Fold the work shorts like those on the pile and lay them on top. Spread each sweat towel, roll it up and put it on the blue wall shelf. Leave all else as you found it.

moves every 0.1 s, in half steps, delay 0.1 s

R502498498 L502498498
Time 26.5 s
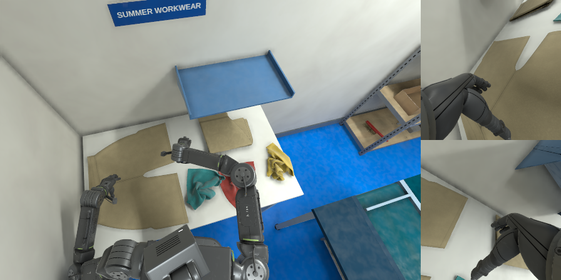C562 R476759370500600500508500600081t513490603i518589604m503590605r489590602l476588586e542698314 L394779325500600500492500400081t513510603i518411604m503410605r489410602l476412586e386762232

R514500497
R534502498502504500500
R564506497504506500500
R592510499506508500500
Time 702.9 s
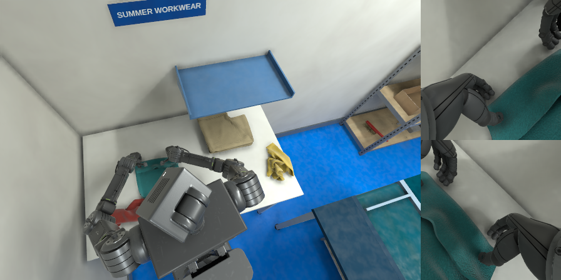C562 R456800376497599490460508591033t513516605i518562606m503562605r489563602l477565592e540745338 L413800367508599493520492402033t513484604i518438605m503439606r490437602l477437591e401738275

R505500490t500504500i500494500m500495500r500494500l500496500 L503498490t500496500i500505500m500506500r500505500l500506500
R505498492t500504500i500494500m500495500r500494500l500496500 L503500490t500496500i500505500m500506500r500505500l500505500
R505498492t500504500i500494500m500495500r500494500l500495500 L503500490t500496500i500505500m500506500r500505500l500505500
R505500492t500504500i500494500m500495500r500494500l500495500 L503498490t500496500i500505500m500506499r500505500l500505500
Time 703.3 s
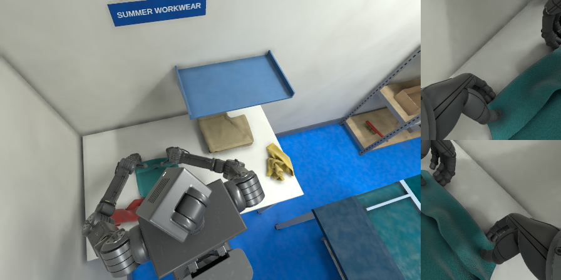C562 R457800375497599490460508591021t513521604i518554606m503556605r489555602l477560592e541745337 L413800365508599493520492402021t513479604i518444605m503446606r490444602l477444591e400738273

R505500490t500504500i500493500m500494500r500494500l500495500 L503498490t500496500i500505500m500506499r500505500l500505500
R505500490t500504500i500493500m500494500r500494500l500495500 L501498490t500496500i500505500m500506499r500505500l500505500
R505500490t500504500i500493499m500494499r500494500l500495500 L501498490t499496500i500506500m500505500r500505500l500505500
Rt500505500i500492499m500494499r500494500l500495500 L501498492t499496500i500506500m500505500r500505500l500505500
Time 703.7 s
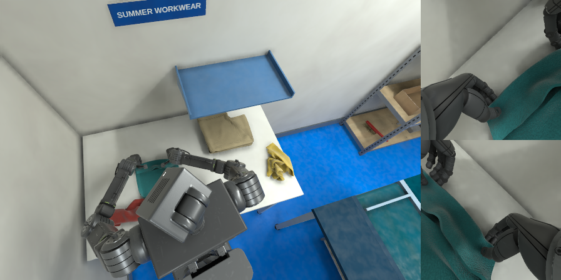C562 R457800373497599490460508591010t513525605i518548606m503549606r489548603l477553592e542746336 L414800364508599493520492402011t513475604i518450606m503452605r490450602l476451592e400738272

R504498494t500505500i500493499m500494500r500494499l500495500 L502500494t499495500i500506500m500505500r500505500l501505500
Rt500505500i500492498m500495500r500494499l500494500 L502500496t499495500i500506500m500506500r500506500l501505500
Rt500506500i500492498m500494500r500494500l500494500 Lt499494500i500507499m500506500r500506500l500505500
Rm500494499l500494500 Lt499494499i500507498m500506499r500506500l500505500
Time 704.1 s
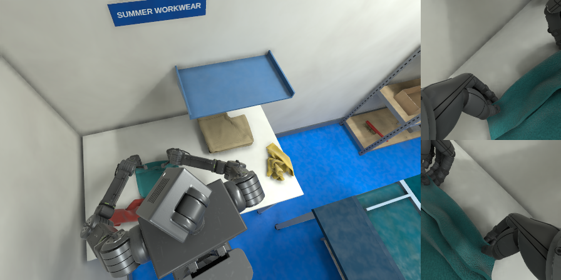C562 R458799373497599490460508591004t513527606i519544606m503544606r489540602l476546592e542746336 L414799363508599493520492402003t513472605i518456606m503457606r490457603l477457592e400738271

Rt500506498i499495498m501497498l500493500 Lt499492499r500505499
Rt500514496i498492497m501495498 Lt500490497i499505498m501504498
Rt501520494i498489496m501494497 Lt500484495i498508497m501506497
Rt501522493i498489495m500493497 Lt501479492i498511495m501508496r500501500
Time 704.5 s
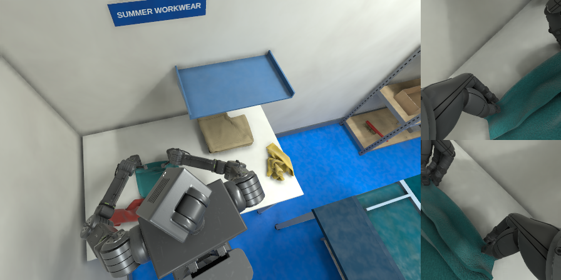C562 R458799373497599490460508591002t513527606i519542605m503543606r489538602l476540592e542746336 L414799363508599493520492402001t513472606i518458605m503459606r490461602l477460592e400738271

hold
Lm502507497
hold
Ri499487495
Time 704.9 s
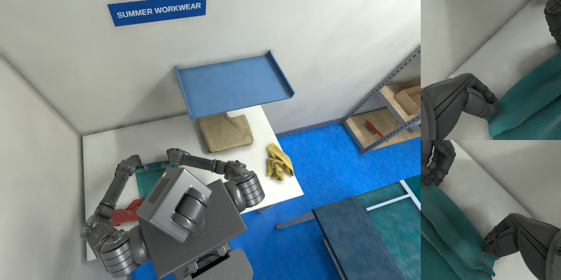C562 R458799373497599490460508591001t512529606i517543606m502543606r489538602l476540592e542746336 L414799363508599493520492402000t513471605i517457606m503459606r490462602l477460592e400738271

hold
hold
R500500504e497494510 L500496500
R499500510 L500490502498500500500
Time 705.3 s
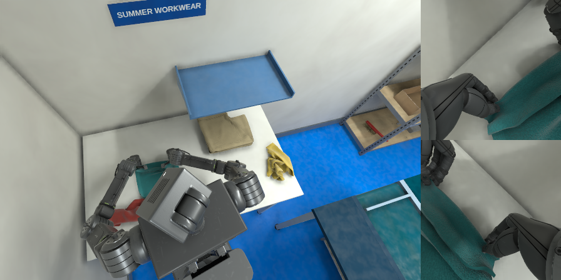C562 R457799373497599490460508591001t512529606i516542605m502542606r489538602l476540592e542746337 L414799363508599493520492402000t513471605i517457606m503459607r490462602l477460592e400738271

R497496518498500498500 L500484500502500500500
R494492525 L502478496508500501500
R495484520502500502500 L503476488516500503500
R499478508510500505500 L507476481522500504500
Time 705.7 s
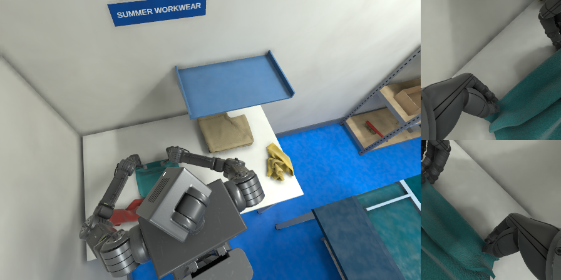C562 R456798376497599489460509591001t512529606i516542605m502542606r489538602l476540592e540744339 L414797363508600497520495402000t513471605i517457606m503459607r490462602l477460592e399738269

R505474492521500509500 L508476475527500506500e488504449
R509474479527500512500 L510478471529500506500i499512495e492506444
R510474471529500512500 L510480469527500506500
R512478467527500512500 L510482467526502504500
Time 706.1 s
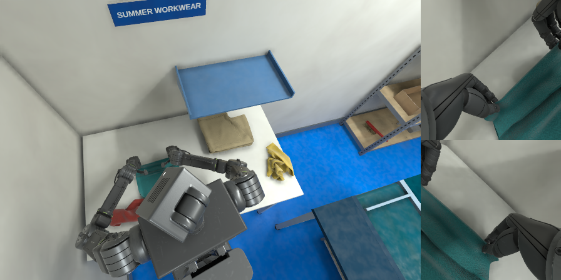C562 R457794375492600502460495592001t512529606i516542605m502543606r489538602l476540592e545746336 L415793360504599512520511403000t513470605i516457606m503459607r490462602l477460592e397739260

R512480465527500512500 L510486467524502504500
R513484463527500512500 L510492465524500504500
R513490461527500512500 L511496463525500506500
R513496459527500512500 L511500463527500506500
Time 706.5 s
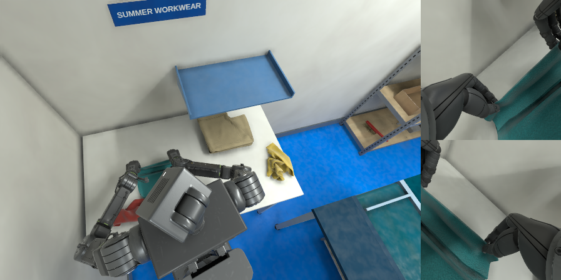C562 R459791369485597517461478589001t512529606i516542605m502543607r489538602l476540592e550748331 L416791355502597526519525405000t513470605i516457606m503459607r490462602l477460592e399741250

R513502459527500512500 L511504463527500506500
R513506459527500512500 L512510465524500504500
R513512461523500510500 L510514469520500505500
R512518467519500509500e514508473 L510520473516500503500
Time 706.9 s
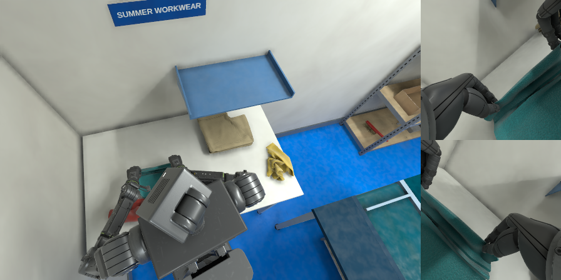C562 R460792363479592532463463585001t512529606i516542605m502543607r489538602l476540592e554750324 L418792349499592539518539410000t513470605i516456606m503459607r490462602l477460592e405745240

R508522475512500505500 L508522477510500503500
R507522481508500503500 L507520483508500501500
R505516490 L503514490
hold
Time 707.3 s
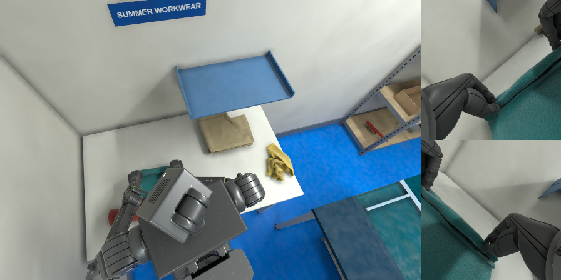C562 R461795360476590537464457583001t512529606i516542605m502543607r489538602l476540592e555751321 L419796347498590544518544412000t513470605i516456606m503459607r490462602l477460592e410747236

hold
R502502498
hold
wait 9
R504504494496500498500t502519493i501488495r500501500l500501500 L502502494494500498500t502482493i501512495m501507496r500499500l500499500
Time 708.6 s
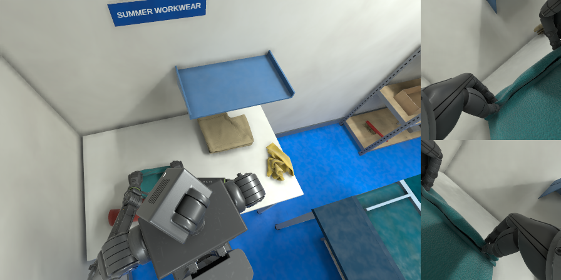C562 R461796360476590537464456583001t512529606i516542605m502543607r489538602l476540592e555751321 L419796347498590544518544412000t513470605i516456606m503459607r490462602l477460592e410747235

R507506487490500495500t501510496i502497498m501502498r499508501l498506501 L503504488490500499500t501491497i502503499m500498498r499492501l498493501
R507506485485500493500t500494499i501514501m501513499r499518501l498519502 L505504484486500497500t500507500i501487501m500485500r499482502l498480502
R507504483483500493500t498483499i498522500m500520500r500525500l500524500 L505502482484500497500t499517499i499480500m501479499r499477501l500475500
R507502485483500493500t499481499i499521499m501516499r501520499l502522498 L505502484482500497500t499520499i499480499r500483499
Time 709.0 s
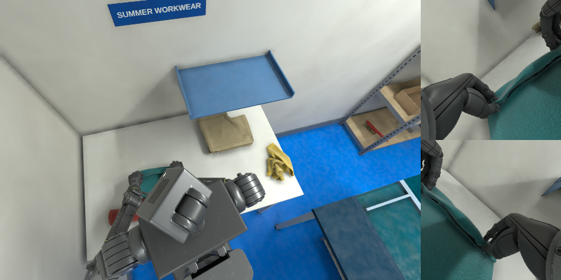C562 R462797358479593531463463585017t513524605i519554606m502554606r488555603l474556594e555751320 L419797344499592538518538409017t513476605i518446607m503446606r489446604l475443593e407745236

R507502485483500493500t500487500i498517498m502517499 L505500484482500497500t499513500i500486499m501487499r501492499
R505500488483500493500t500495500i499507499m501508499r501505499 L505500486482500495500i500494499r501493499l501495499
R505500486483500493500i499501500m500503500l501502500 L505500484482500495500t500501500
R505500486483500493500i500498501 L505500486482500497500
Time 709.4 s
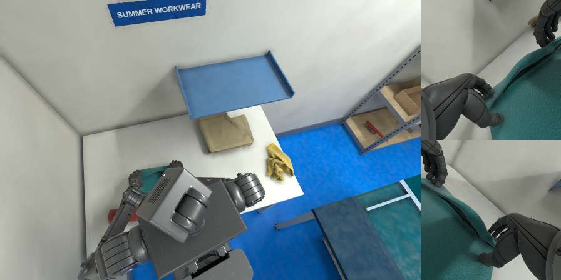C562 R463797355483596522462473588044t512511605i518569605m503568605r490566602l476569592e556751321 L420797342501596528519528406043t512489605i518433605m504433606r489434602l477432592e403743237

R505500486483500493500r500501500 L505500484482500497500
R507498485483500493500 L505500486482500497500
R507498483483500493500 L507498485482500495500e475484516
R507498485483500491500i500498500 L505498488482500495500
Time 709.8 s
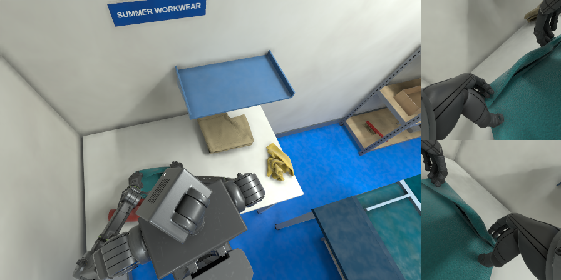C562 R464797353487598513461483590044t512511605i518568606m503567605r490567602l477569592e555751321 L421797339503598518520517404042t513488604i518433605m504433606r489433602l477432592e399741239

R505498488483498493500 L503498488482500497500
R503498490483500493500 L503498490482500497500
R503498492483500493500i500498499 L505496492484500497500
R502490496m500499501 L504488496486500497500
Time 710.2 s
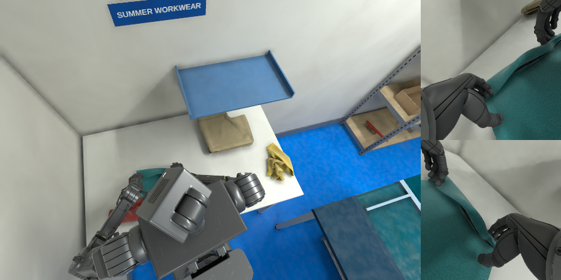C562 R465797351491600504460493592043t512511605i518567605m503567605r490567602l477569592e555751322 L421797337505600508520507402042t513488604i518433605m504433605r489433602l477432592e397739242

R502480500e495494516 L502478500490500497500
R499470510496500498500 L499468510490502497500
R495464520496500498500 L495462520488502497500
R490466535496500498500i500501501 L490466535488500499500
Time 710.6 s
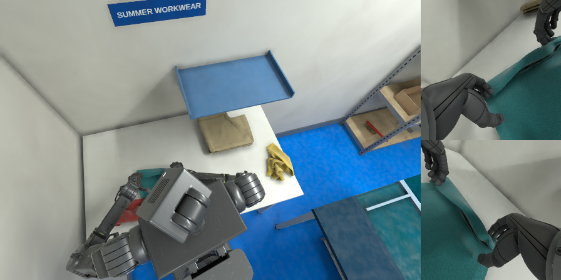C562 R465793352492600500460497592042t512511605i518566605m503566606r490567602l477569592e554750325 L421793338507600501520500402042t513488604i518433605m504433605r489433602l477432592e394737245

R487472543496500498500 L489474545488500499500
R489482543496500498500m500500499 L489484543490500499500
R492490535 L490490535
R495496520 L493494521
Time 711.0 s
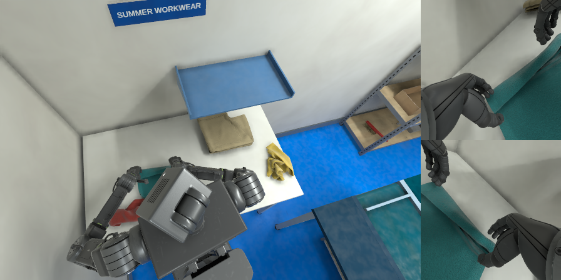C562 R463790359494600498460500592042t512511605i518567606m503566605r490567602l477569592e551749329 L419790345508600495520494402042t513488604i518433605m504433605r489433602l477432592e394737253

R499498508
L500496502500500500500
L502498500
hold
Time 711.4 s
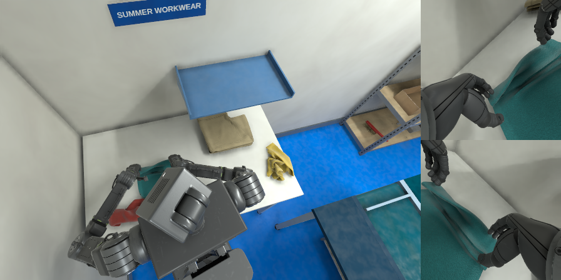C562 R462790360494600497460500592042t512511605i518567606m503566605r490567602l477569592e550748330 L418789346508600495520493402042t513488604i518433605m504433605r489433602l477432592e394737255

hold
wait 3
R500498500 L500500500
R498498502 L498500502 B498500500
R496498506 L496498506 B496500500
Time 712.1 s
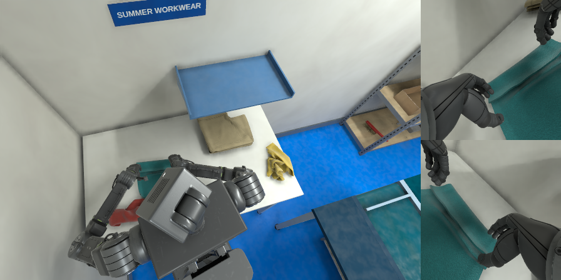C562 R462790360494600498460500592042t512511605i518567606m503566605r490567602l477569592e550748330 L418790346508600495520493402042t513488604i518433605m504433605r489433602l477432592e394737255

R495498508 L495498508 B494499500
R493498513 L493498513 B493499500
R491500519 L491498517 B491499500
R490500523 L488498523 B489500500
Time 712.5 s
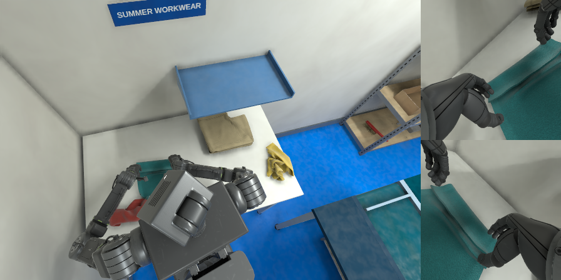C562 R462789359494600498460500592042t512511605i518567606m503566605r490567602l477569592e550748328 L419790346508600495520493402042t513488604i518433605m504433605r489433602l477432592e396737254

R486500525 L486498525 B488499500
R484498525 L484498527 B487499500
R482498529 L484498529 B486499500
R482498531 L482498531 B485499500
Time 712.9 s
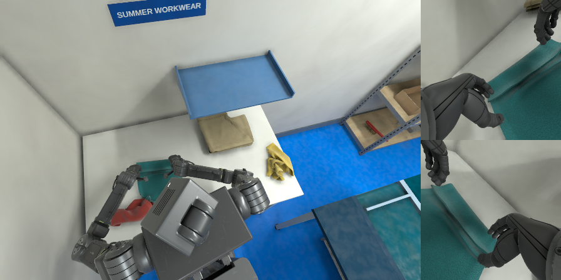C562 R462790359494600497460500592042t512511605i518567606m503566605r490567602l477569592e550747325 L419790345508600495520493402042t513488604i518433605m504433605r489433602l477432592e399736253

R482498533 L482498533 B485499500
R481498535 L481498535 B484499500
R481498535e474488522 L481498535 B484499500
R481498535 L480498534 B484499500
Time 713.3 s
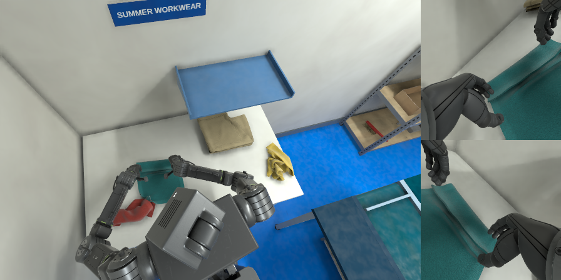C562 R463790359494600497460500592042t512511605i518567606m503566605r490567602l477569592e549746322 L419790345508600494520493402042t513488604i518433605m504433605r489433602l477432592e403736252

R480498534 L480498534 B485499500
R480498534 L480498534 B485499500
R482498531 L482498531 B486499500
R484498529 L484498529 B487499500
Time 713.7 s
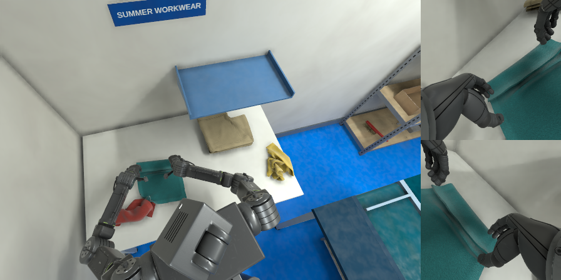C562 R462790359494600497460500592042t512511605i518567606m503566605r490567602l477569592e549744319 L419790345508599494520493402042t513488604i518433605m504433605r489433602l477432592e407735251

R486498525 L484498525 B489499500
R486498523 L486498523 B490499500
R489498521 L487498521 B491499500
R491498517 L491498517 B493499500
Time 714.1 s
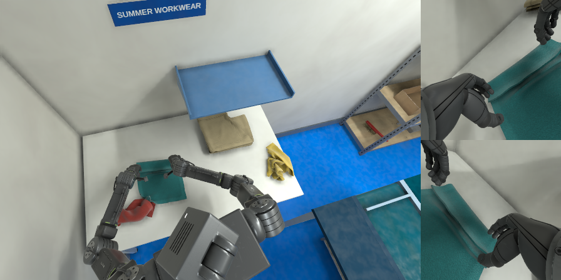C562 R462790359494600497460500592042t512511605i518567606m503566605r490567602l477569592e548743316 L419790346508600495520493402042t513488604i518433605m504433605r489433602l477432592e410734251

R495498512 L495498510 B495500500
L497498508 B497500500
R498500504
hold
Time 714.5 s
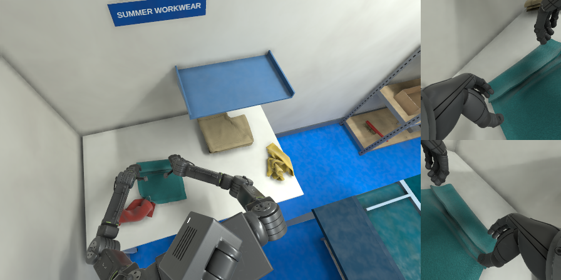C562 R462790360494600497460500592042t512511605i518567606m503566605r490567602l477569592e547743316 L418790346508600495520493402042t513488604i518433605m504433605r489433602l477432592e412733252

hold
hold
hold
R500498504 L500498506
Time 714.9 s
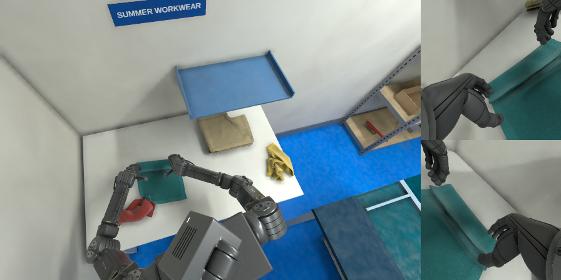C562 R462790360494600498460500592042t512511605i518567606m503566605r490567602l477569592e547743316 L418790346508600495520493402042t513488604i518433605m504433605r489433602l477432592e412733252

R499498512500502500500 L501498516
R496498524498504500500 L500498530
R496500532 L499498540
R495500538498506498500 L497498548502502500500
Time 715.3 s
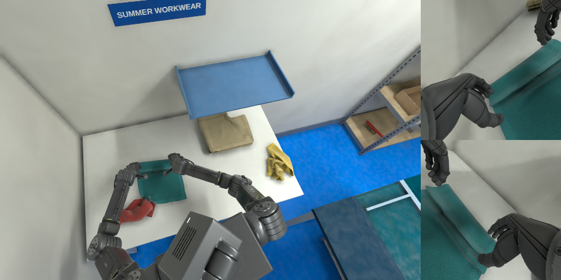C562 R461790363494600497462500592042t512511605i518567606m503566605r490567602l477569592e545742317 L418790351508600495520493402042t513488604i518433605m504433605r489433602l477432592e413733256

R495500538498506498500 L498500550
R495500538496508498500 L498500550
R495500538496508498500 L497500548502502502500
R495506536494510498500 L497500548
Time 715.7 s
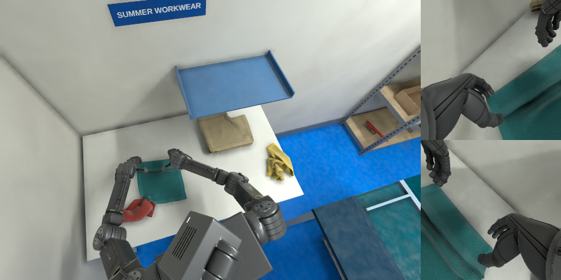C562 R460790370495600495465503594042t512511605i518567606m503566605r490567602l477569592e540739319 L417790359508600495518494402042t513488604i518433605m504433605r489433602l477432592e417730265

R494510530494510498500 L497504548502502502500
R497520520494508498500 L499512540500502500500
R499528510494504498500 L500524530
R502536502496502498500 L501536516498502500500
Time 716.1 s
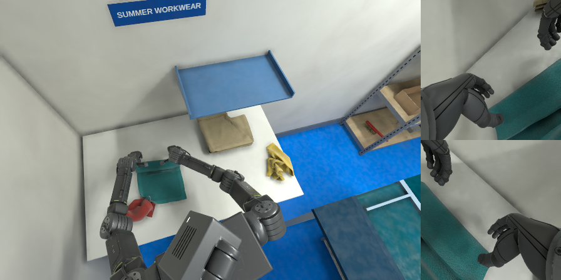C562 R459793374495599491470507595042t512511605i518567606m503566605r490567602l477569592e535737320 L416792367508600495517494402042t513488604i518433605m504433605r490433602l477432592e423727274

R502536498496500498500 L501540508496502500500
R502532498 L502538500
R502524498 L502530498
R502514498 L504518496
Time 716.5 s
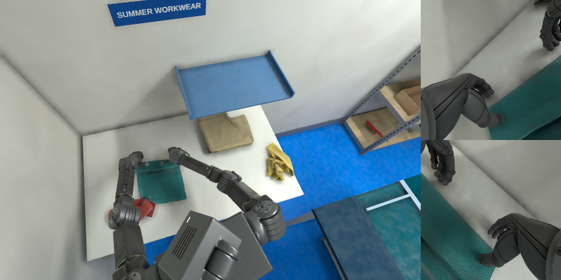C562 R459799374496599489470509595042t512511605i518567606m503566605r490567602l477569592e533737319 L416799368509599493516492402042t513488604i518433605m504433605r490433602l477432592e430723281

hold
R502502498 L502500494
hold
hold
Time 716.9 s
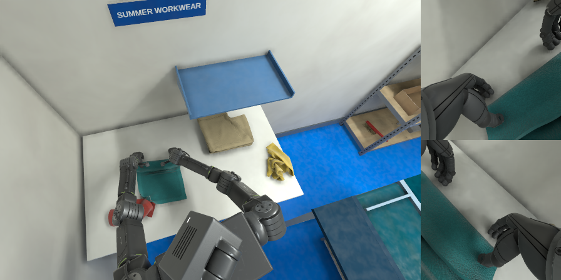C562 R459800374496599489470509595042t513512605i518567606m503566605r490567602l477569592e532737319 L416800368508599493516492402042t513488604i518433605m504433605r489433602l477432592e432722283

hold
R502498494t500505500i500495500m500495501r500495500l500495500 L503498490t500494500i500505500m499505500r500505500l500506500
R503498488 L505498486
R505498486t500505500i500494500m500495500r500495500l500496500 L505498482i500505500m500505500r500505500l500506500
R505498488t500505500i500494500m500494500r500495500l500495500 L503496484t500496500i500504500m500505500r500505500l500506500
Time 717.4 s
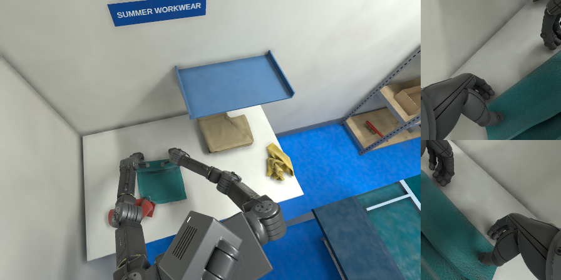C562 R460800373496599489470509595033t512516605i518562606m503562606r490563602l477564592e533737319 L417800367508599493516492402033t513483604i518438605m503438605r490438602l477437592e430725280

R505498490t500504500i500493500m500494500r500495500 L503498486t500497500i500504500m500505500r500505500l500506500
R505498490t500504500i500493500m500494500r500495500l500495500 L503496488t500497500i500504500m500505500r500505500l500505500
R503498490t500504500i500493500m500494500r500495500l500495500 L503496488t500497500i500504500m500505500r500505500l500505500
R503498492t500504500i500493500m500494500r500495500l500495500 L503496488t500497500i500504500m500505500r500505500l500505500
